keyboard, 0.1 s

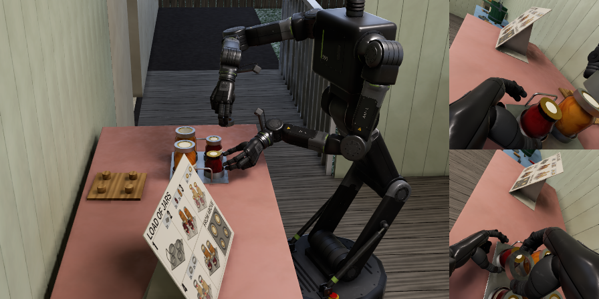R 14 833 1930, 0 100 1, -26 1 -96, 49, tips 15 15 124, 23 79 125, 7 79 126, -10 43 56, -22 42 51. L 16 964 1871, -91 41 -5, -5 0 100, 77, tips 15 -1 124, 24 -93 126, 7 -93 125, -10 -40 66, -21 -39 60. Base. Camera 1026, 0 44 90, 100 -1 0

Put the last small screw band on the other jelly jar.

R> a2 f3 s5 q4 x15 thumb 1 -1 0
